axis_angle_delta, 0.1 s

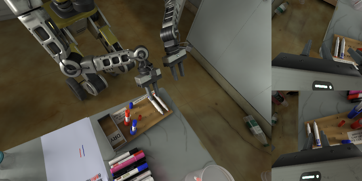R 493 0 86, 62 -13 -78, -20 -98 0, 25. L 512 163 111, 63 -11 -77, -17 -99 0, 34. Base. Camera 650 -323 670, -35 41 -85, 71 70 4

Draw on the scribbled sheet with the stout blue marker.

right position: 0.2 0.6 0.0; rotation: 0.51 0.86 0.00 0.5
left position: 0.1 0.7 -0.2; rotation: 0.26 0.12 0.96 0.7
base: 0.0 0.0 0.0
